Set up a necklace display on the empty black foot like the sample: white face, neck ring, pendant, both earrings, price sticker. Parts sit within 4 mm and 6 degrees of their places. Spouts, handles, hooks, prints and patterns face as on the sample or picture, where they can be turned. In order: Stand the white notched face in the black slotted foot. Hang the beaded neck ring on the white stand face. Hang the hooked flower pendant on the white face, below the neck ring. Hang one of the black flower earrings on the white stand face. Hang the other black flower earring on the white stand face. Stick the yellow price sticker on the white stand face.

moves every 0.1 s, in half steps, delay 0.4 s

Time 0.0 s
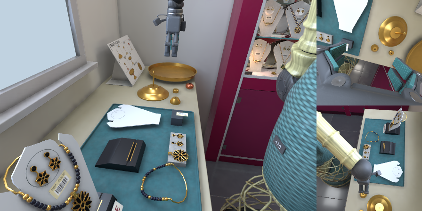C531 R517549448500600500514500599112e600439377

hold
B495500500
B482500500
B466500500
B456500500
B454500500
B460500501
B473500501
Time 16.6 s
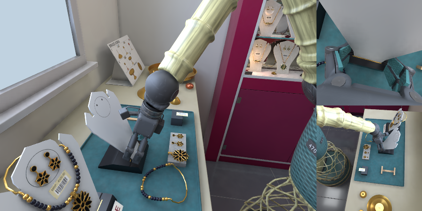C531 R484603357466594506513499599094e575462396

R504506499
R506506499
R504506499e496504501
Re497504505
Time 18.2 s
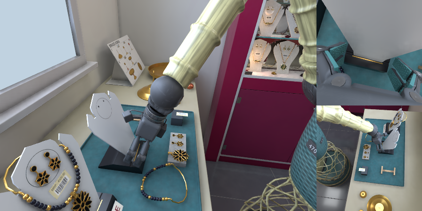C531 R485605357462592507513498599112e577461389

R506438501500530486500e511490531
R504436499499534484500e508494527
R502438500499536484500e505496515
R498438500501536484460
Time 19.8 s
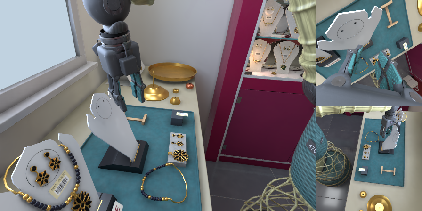C531 R480557358512598518581480555044e578460393

R444476507499534484500
R440488508502536486500
R438502508502536486500
R442516507500536486500
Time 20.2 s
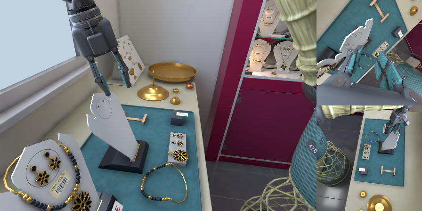C531 R471547359528595513590469531044e568469389

R450532506500536486500
R464536506502530488500
R478532504502520489500
R490520500501512494500
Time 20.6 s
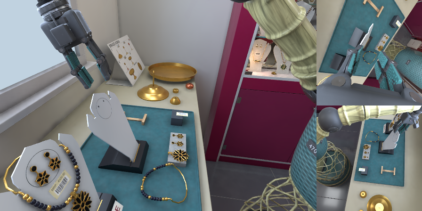C531 R458545361541591503591459507044e554486386

R498510500
hold
hold
hold
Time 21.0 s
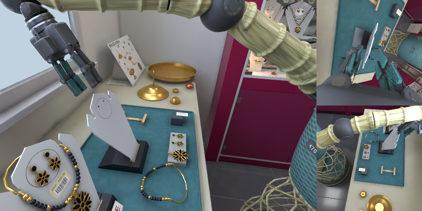C531 R451551361549587495587451489044e542504386

R502506500
R508512499
R514520500498502502500
R520528499
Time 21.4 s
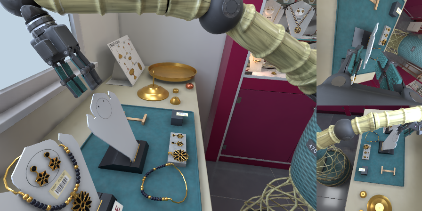C531 R451552362549587494586451488044e542506386

R522532500
R520532499
R514524498500502502500
R510514500
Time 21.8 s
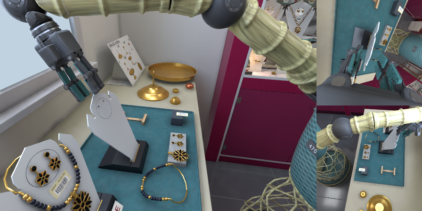C531 R453556361548587494587451488044e543502387

R506506501
hold
hold
R500498500498500500460
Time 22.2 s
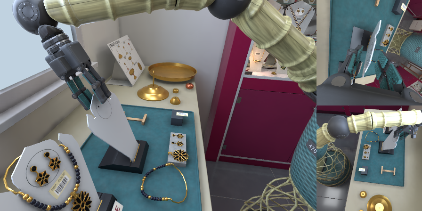C531 R457562361547588493587452487044e546496389

R500498500498500500460
R500500500500500500460
R500500498500500500472
hold
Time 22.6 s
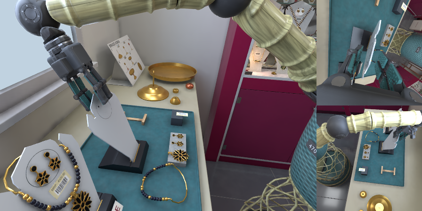C531 R458562361547588493587452487044e547495389

hold
hold
R506496499501500504500
R512494498501500508500
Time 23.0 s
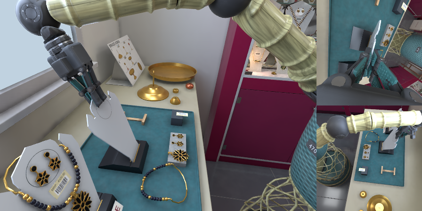C531 R458562361547588492587452487003e547495390

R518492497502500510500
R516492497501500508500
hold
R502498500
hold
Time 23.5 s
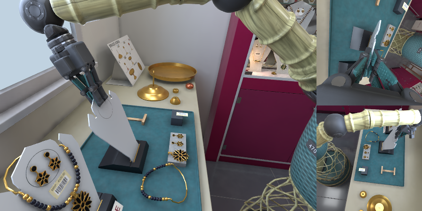C531 R459561361544589493589455487003e549492390

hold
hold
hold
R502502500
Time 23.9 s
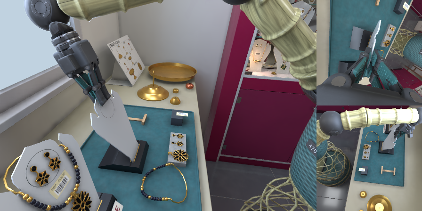C531 R461561361542591493590458487004e552487390

R504506499
R504510497
R506512497
R506512497
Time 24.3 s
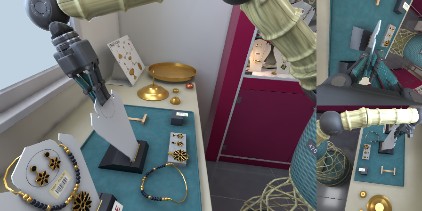C531 R461561361542591493590458487003e552487390

R506512499
R506512499
R506512499
R506510499
